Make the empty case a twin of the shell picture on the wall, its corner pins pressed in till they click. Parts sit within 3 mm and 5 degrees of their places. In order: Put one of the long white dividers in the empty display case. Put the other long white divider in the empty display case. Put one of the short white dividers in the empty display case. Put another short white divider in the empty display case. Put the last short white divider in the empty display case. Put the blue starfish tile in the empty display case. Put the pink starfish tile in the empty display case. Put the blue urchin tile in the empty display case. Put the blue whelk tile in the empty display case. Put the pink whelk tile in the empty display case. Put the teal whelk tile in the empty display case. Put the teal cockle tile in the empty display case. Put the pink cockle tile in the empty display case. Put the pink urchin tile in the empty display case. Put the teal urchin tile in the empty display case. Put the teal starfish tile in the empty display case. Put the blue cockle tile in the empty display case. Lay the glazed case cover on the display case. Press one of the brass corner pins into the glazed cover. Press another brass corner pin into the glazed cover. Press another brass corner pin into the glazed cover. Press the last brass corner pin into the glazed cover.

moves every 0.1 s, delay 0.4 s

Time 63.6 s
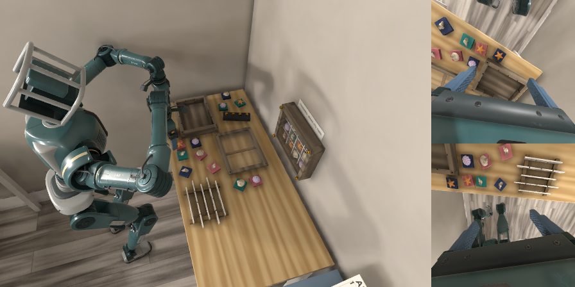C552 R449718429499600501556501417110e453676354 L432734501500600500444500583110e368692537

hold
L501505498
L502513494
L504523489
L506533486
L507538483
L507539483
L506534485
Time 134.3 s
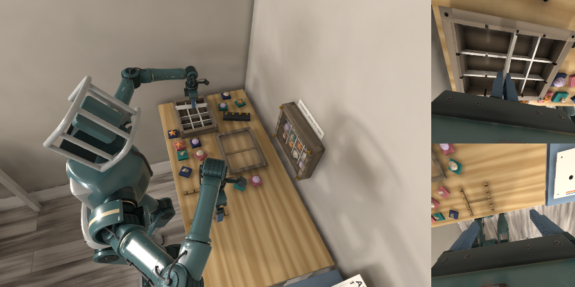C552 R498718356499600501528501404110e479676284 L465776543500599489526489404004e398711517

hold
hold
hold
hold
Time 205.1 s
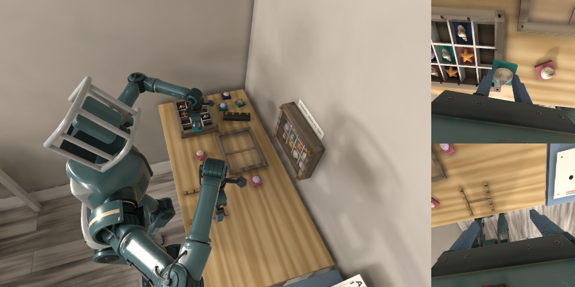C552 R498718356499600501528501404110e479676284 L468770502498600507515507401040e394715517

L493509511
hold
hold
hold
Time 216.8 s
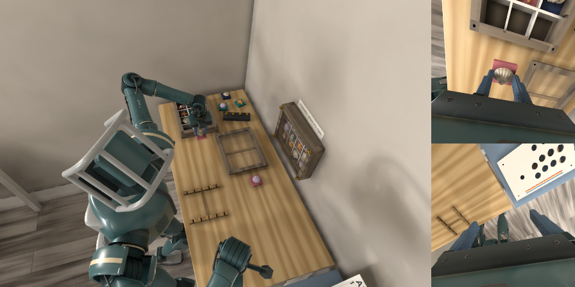C552 R511718299500600501497501400110e470676236 L478770487499600503598500518039e408691481

L501500551502539502500
L501500550502539503500
L500501550502538503500e517513507
L501501550502538503500
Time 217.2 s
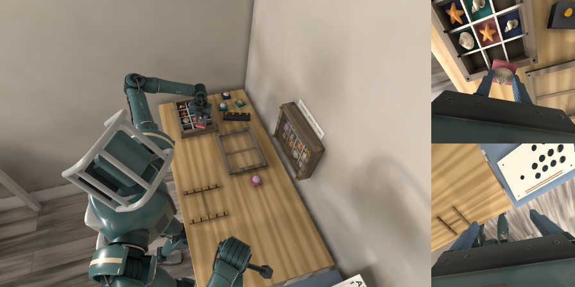C552 R511718299500600501497501400110e470676236 L479770508498600505593503463039e412693483

L501502548501536503500
L501507535501528503500
L500511522501518502500
L500509510
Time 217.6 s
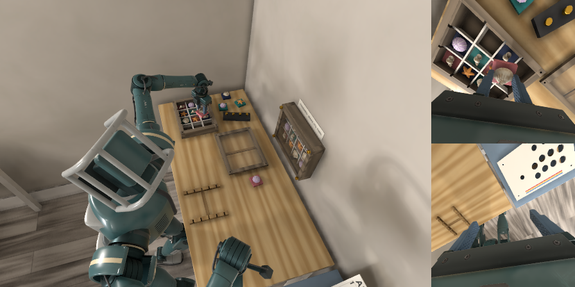C552 R511718299500600501497501400110e470676236 L478771529498600507560507420039e419698486

L500503504501503500500
L501500500
hold
hold
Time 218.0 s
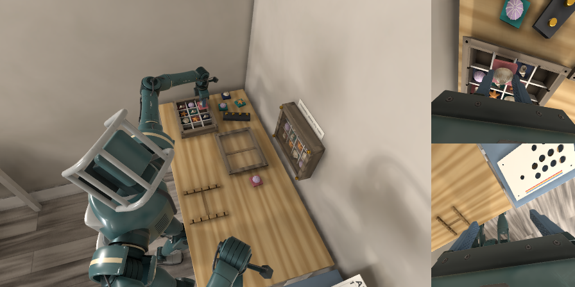C552 R511718299500600501497501400110e470676236 L478774542498600508529508405039e426701488

hold
hold
L500503499
L500507499
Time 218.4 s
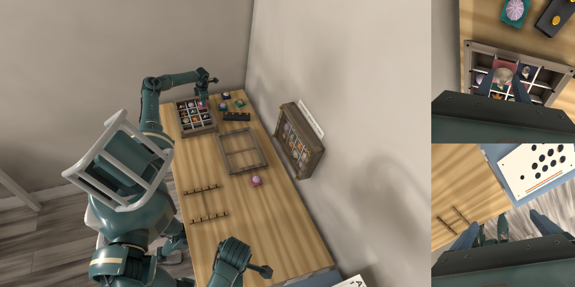C552 R511718299500600501497501400110e470676236 L479774542498600509528509404039e426701488

L500509499
L500509500
L501509501
L501509501
L501507500
L501505500
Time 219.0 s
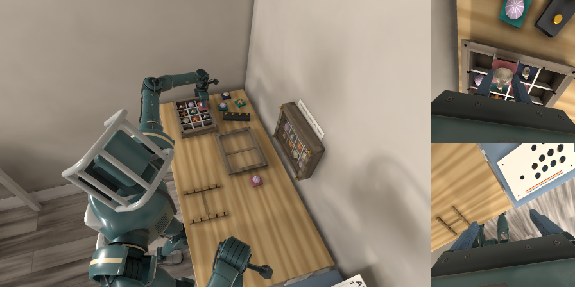C552 R511718299500600501497501400110e470676236 L479777542498600509528509404039e427702488

L501504499
L501504498
L500504499498500499500
L500505500496500499500
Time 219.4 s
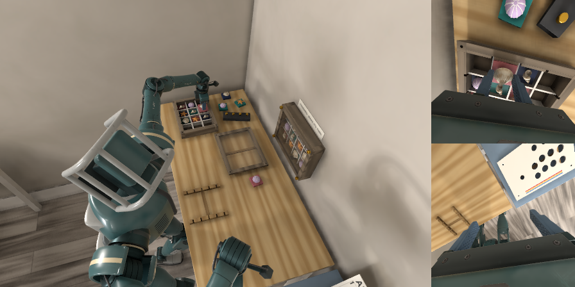C552 R511718299500600501497501400110e470676236 L479780542498600509528509404039e428702488

L499506501493500499500
L499507502493500498500
L499508501
L499507501
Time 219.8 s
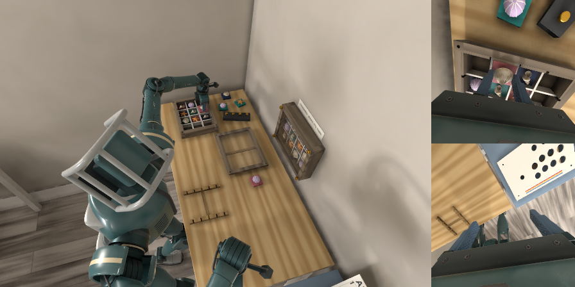C552 R511718299500600501497501400110e470676236 L479782542499600507528507404039e429703488

L500505500500500500500
L500503500
hold
hold
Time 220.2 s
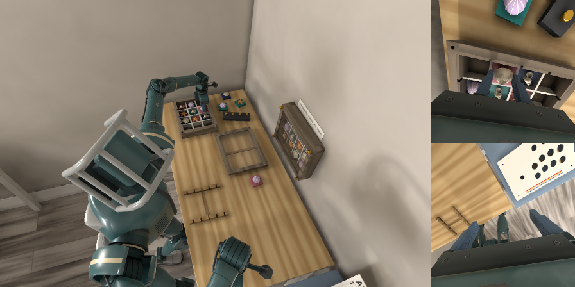C552 R511718299500600501497501400110e470676236 L479785542501600500528499404039e432705489

hold
L500500500500500500510
L500500500500500500506
hold
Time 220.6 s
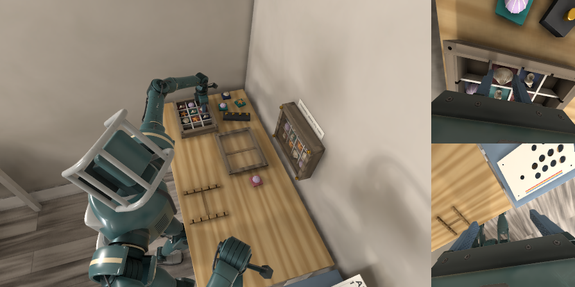C552 R511718299500600501497501400110e470676236 L479786542501600500528499404039e433705489

hold
hold
hold
L500488500
L502477497500502500500
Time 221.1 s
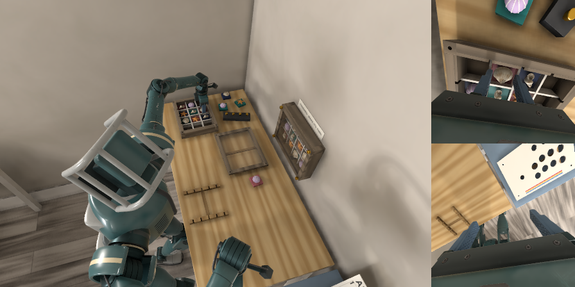C552 R511718299500600501497501400110e470676236 L479786542501600500528499404045e433705489

L511475482500510500500
L521481465500519500500e485494498
L527490454500525500500e489498499
L528496450500527500500
L529499449499527500500
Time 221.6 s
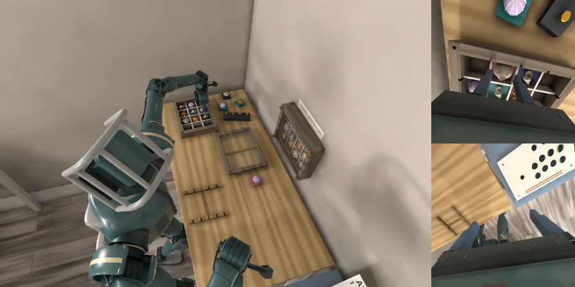C552 R511718299500600501497501400110e470676236 L479780541501600500526500403045e429703488

L529500449499527500500
L530500449500528500500
L529500449500528500500
L529499449499527500500
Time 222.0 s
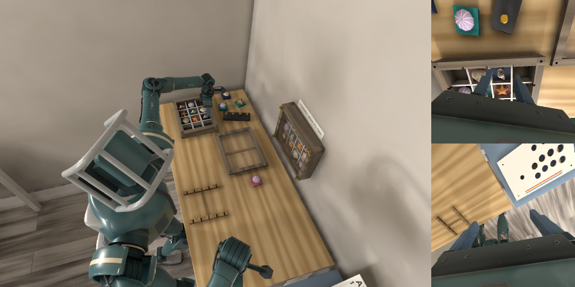C552 R511718299500600501497501400110e470676236 L490776522501600500490500400045e426702488

L529499450499527500500
L529500450500528500500
L529500449500528500500
L529499449500527500500
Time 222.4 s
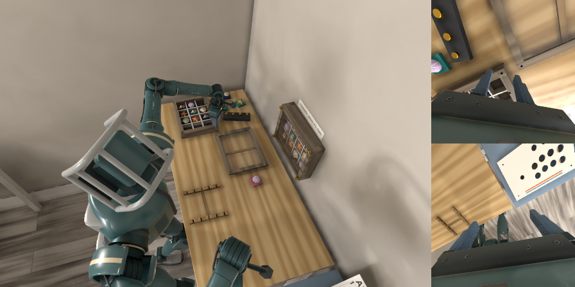C552 R511718299500600501497501400110e470676236 L503776502501600500452500412045e432704489

L530499449500527500500
L530499450499527500500
L529499450499528500500
L529499450500527500500e542510488
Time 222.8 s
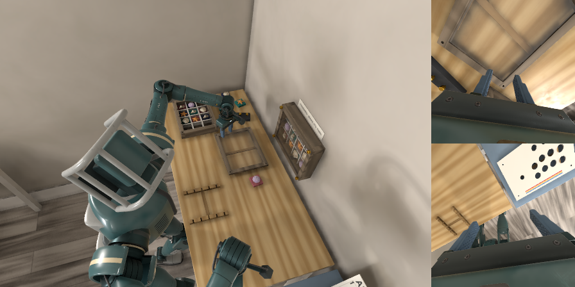C552 R511718299500600501497501400110e470676236 L515776481500600500422500438045e443708489

L529500450500527500500
L529499450500527500500
L529500449500528500500
L529499450500527500500
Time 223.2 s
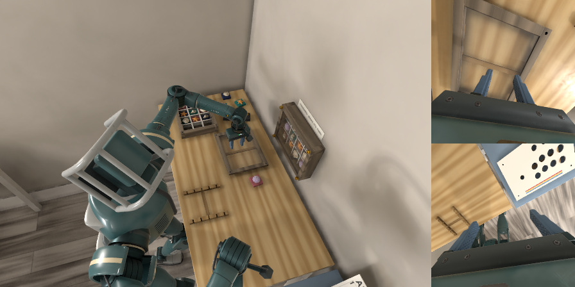C552 R511718299500600501497501400110e470676236 L529775458500600499403500478045e460714485

L527500453500526500500
L521504463500520500500
L514507476500513499500
L507505489500506499500
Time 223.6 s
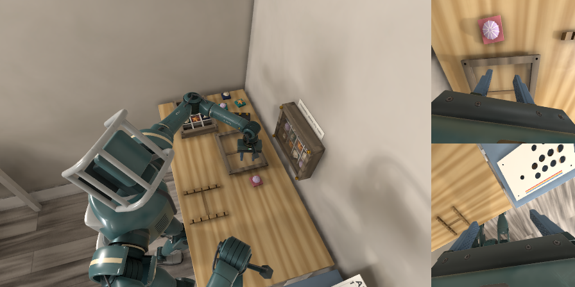C552 R511718299500600501497501400110e470676236 L540775439499600500401499512045e478718476

L502502496
hold
hold
hold
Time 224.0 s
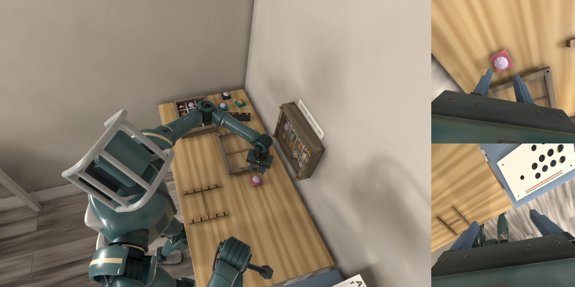C552 R511718299500600501497501400110e470676236 L548777426499600500407499538045e487720469

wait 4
L500500501
hold
hold
hold
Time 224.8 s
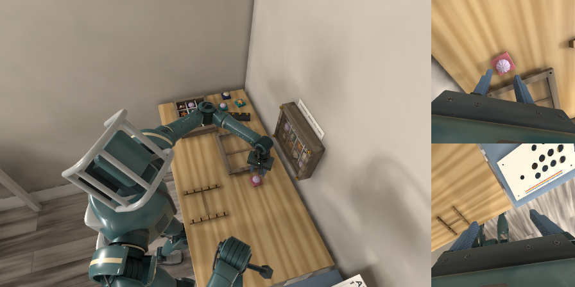C552 R511718299500600501497501400110e470676236 L548777426500600500407500538045e487720469

L500509500
L500519500
L500526500
L500525500
L500520500499501500500
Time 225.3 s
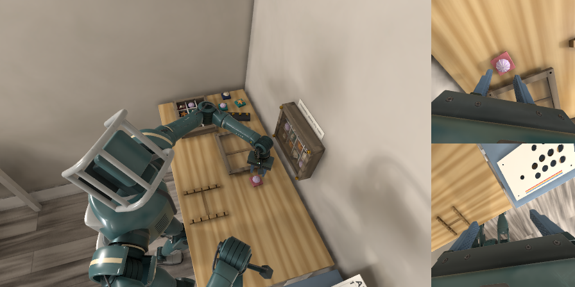C552 R511718299500600501497501400110e470676236 L548777426500600500407500537045e487720469

L500513500
L500507500500500500500
hold
hold
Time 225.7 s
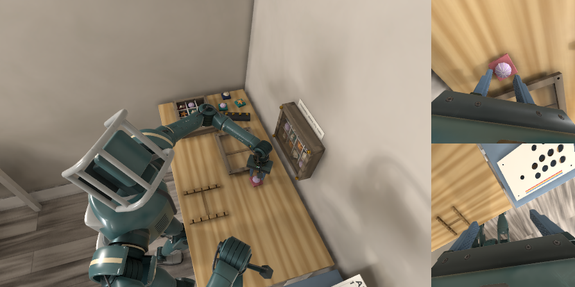C552 R511718299500600501497501400110e470676236 L548787426499600500407499537045e487724468

L500499500500500500480
hold
hold
hold
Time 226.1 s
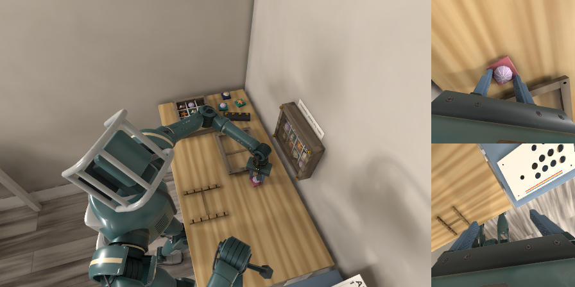C552 R511718299500600501497501400110e470676236 L548790426499600500407499538045e487725468

hold
hold
L500487500
L499473501
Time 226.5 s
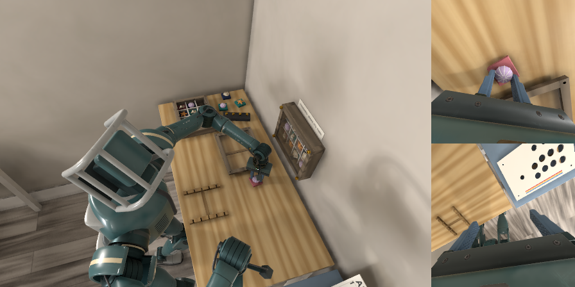C552 R511718299500600501497501400110e470676236 L549789426499600500407499538035e487725468

L495459505
L488455512
L475467524500501500500
L463484535
L456497541500502501500
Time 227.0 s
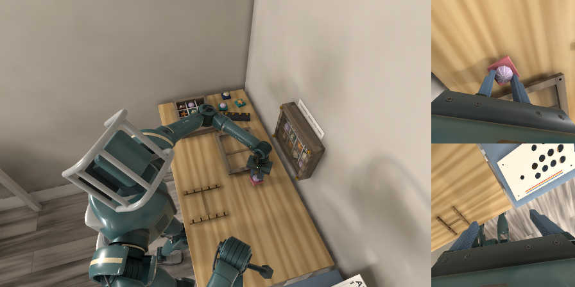C552 R511718299500600501497501400110e470676236 L548780426500600500407500538035e486721470

L455500542
L455501542500502501500
L456500542
L456501542500502500500
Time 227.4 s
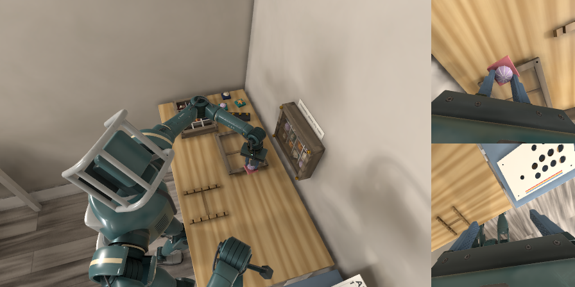C552 R511718299500600501497501400110e470676236 L536771437500600500408500539035e471716480

L456501542
L455501541500502501500
L456500542e446482499
L456500542500501500500e448483494
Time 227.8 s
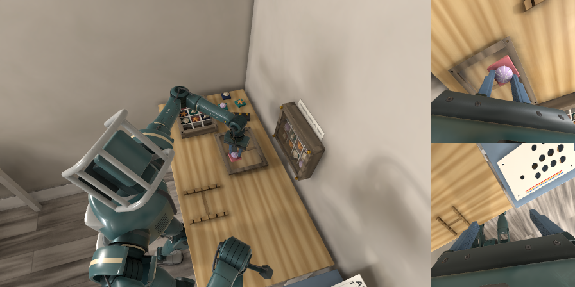C552 R511718299500600501497501400110e470676236 L518771454500600500409500541035e448710488

L457500542500501500500e449485491
L455500542500502501500e453486488
L456500542e457487486
L456500542500502500500e463490485
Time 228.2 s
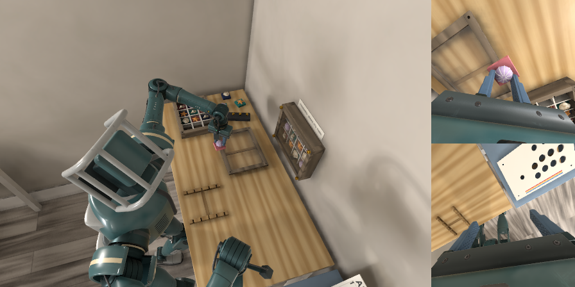C552 R511718299500600501497501400110e470676236 L499771471500600500410500544035e425702488

L456500542
L456501542501502500500
L459502539
L469507530
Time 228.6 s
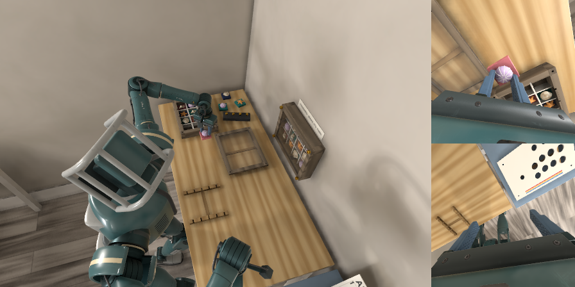C552 R511718299500600501497501400110e470676236 L480771488499600499411500546035e407696482

L480512519
L491509509500501500500
hold
hold
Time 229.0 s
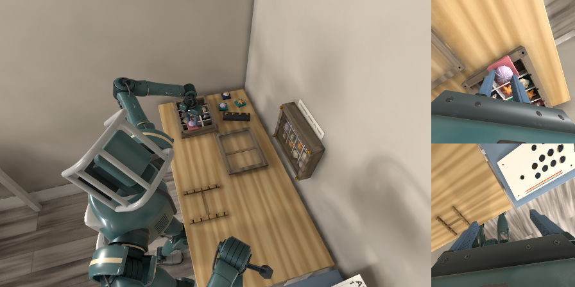C552 R511718299500600501497501400110e470676236 L463772505500600499412500547035e397694476

hold
hold
hold
hold
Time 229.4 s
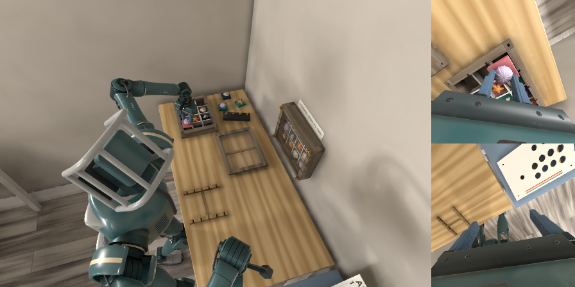C552 R511718299500600501497501400110e470676236 L459775508500600499412500548035e396694476

L501504499e501503501
L502507499e502505502
L502509499e502504502
L500509499e503502502
L499510498e501502501
L499509498
L499509499
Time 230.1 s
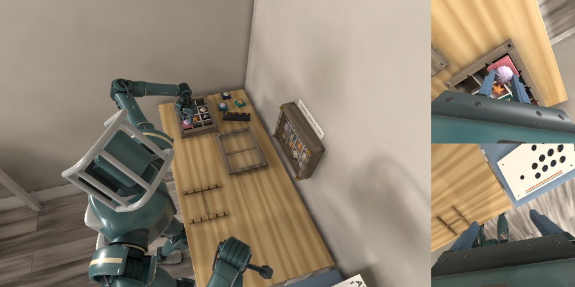C552 R511718299500600501497501400110e470676236 L460777508500600499412500548035e397695477

L500508500
L500508500
L501507501
L500508501
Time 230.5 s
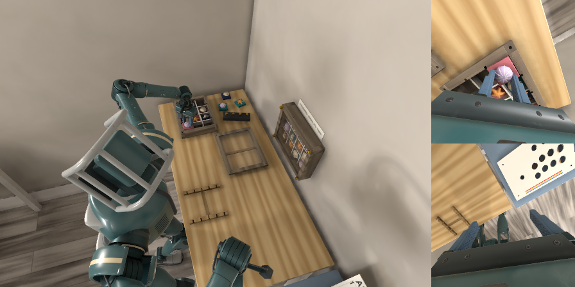C552 R511718299500600501497501400110e470676236 L459781507500600499412500548035e398696477

L500508500
L500506500
L501503500
hold
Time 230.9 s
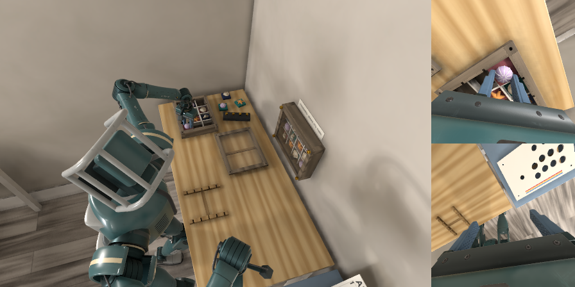C552 R511718299500600501497501400110e470676236 L460784507500600499412500548035e399697478

L500500500
hold
hold
L500500500500500500510
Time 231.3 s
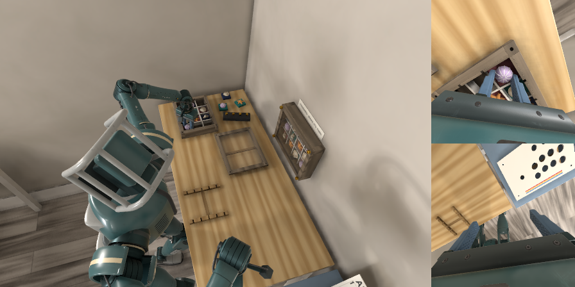C552 R511718299500600501497501400110e470676236 L460786507500600499412500548035e400697479

L500500500500500500506
hold
L500500501
hold
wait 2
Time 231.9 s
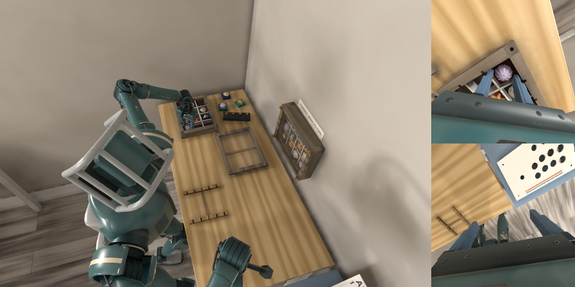C552 R511718299500600501497501400110e470676236 L460786507500600499412500548041e400697479

hold
L500492500
L500484500
L500475500
L500471500e491496494
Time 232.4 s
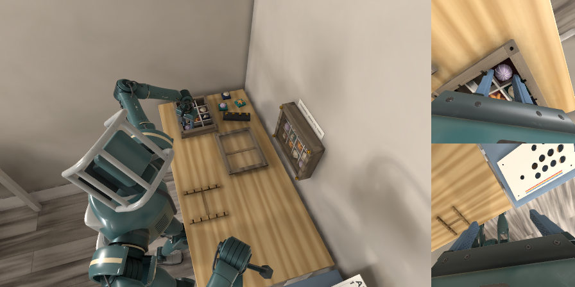C552 R511718299500600501497501400110e470676236 L460786508500600499412500548041e400697479

L500473500e492498495
L500480500
L500490500
L500497500
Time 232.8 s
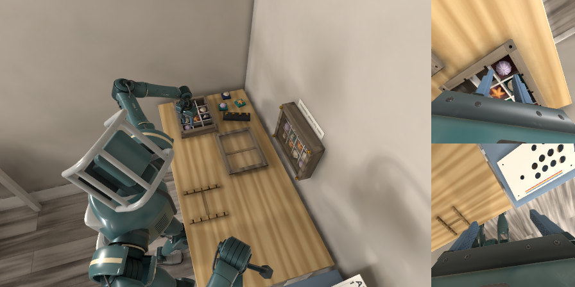C552 R511718299500600501497501400110e470676236 L460775508500600499412500548041e397695477

hold
hold
B499502500
B498506500
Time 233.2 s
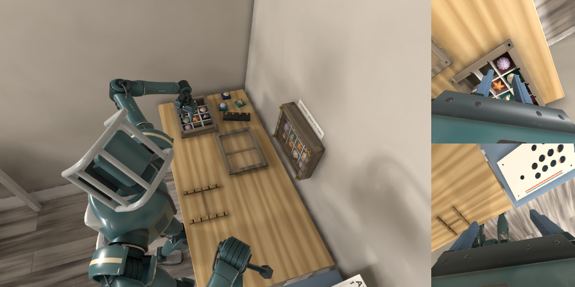C552 R511718299500600501497501400110e470676236 L460771508500600499412500548041e396694476

B496511500
B495517500
B493523500
B492528500
B490532500
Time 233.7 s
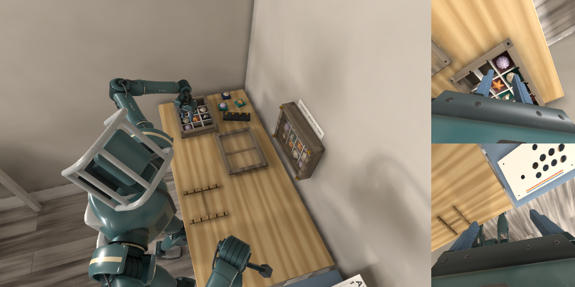C552 R510718302500600501497501400110e469676238 L459771511500600499412500548041e395694478

B489535499
B489536499
B489537500
B489537500
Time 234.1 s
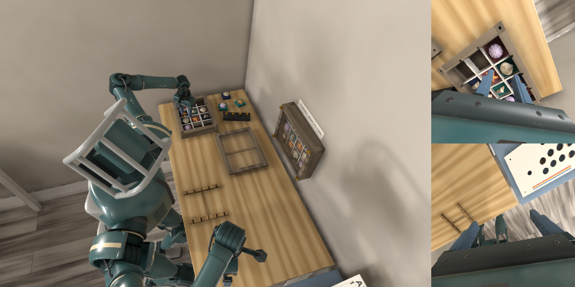C552 R507718312500600501497501400110e466676249 L456771521500600499412500548041e392694489

B489536500
B490533499
B491529499
B492525500
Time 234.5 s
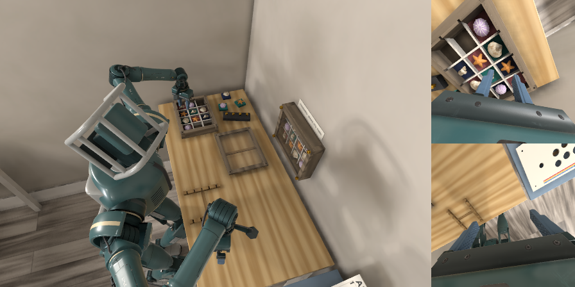C552 R502718329500600501496501400110e462676265 L452772538500600499412500548041e388694505

B493520500
B495515500
B497508500
hold
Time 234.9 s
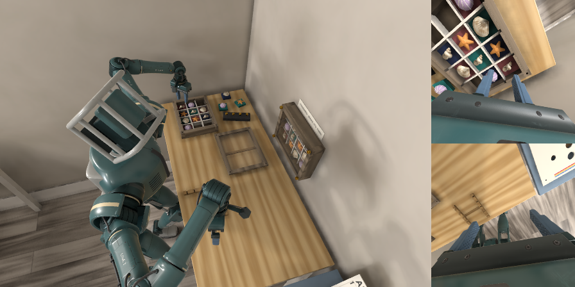C552 R499718340500600501496501400110e458676278 L449772549500600499413500549041e385694517

hold
hold
hold
hold
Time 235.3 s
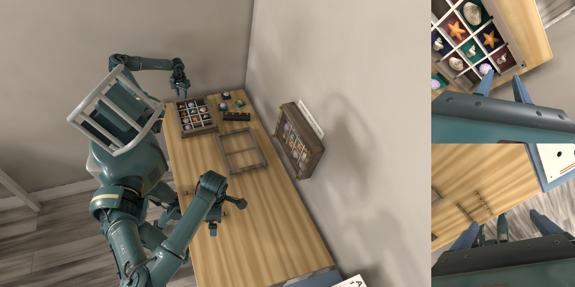C552 R498718344500600501496501400110e457676282 L447772553500600499413500548041e383694522

L513501500500501500506
L528501500500502500500
L545502501500503500500
L554503501500503500500
L560504500500503500500e549516520
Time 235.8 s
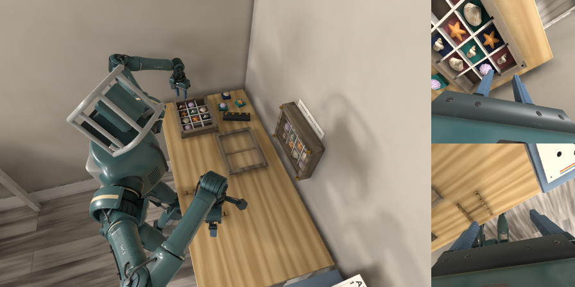C552 R498718344500600501496501400110e457676282 L448772553500600499413500548041e385695522

L561503500500504500500e553519517
L562503501501504500500
L561503501501504500500
L561503501500504500500
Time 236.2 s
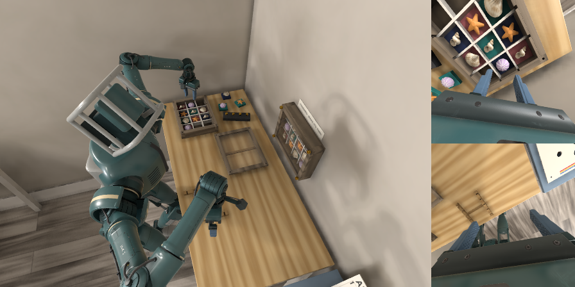C552 R498718344500600501496501400110e457676282 L467773554500600499415500552047e402699530

L558504501500504499500
L546507500501503499500
L530508500501502500500
L515505501
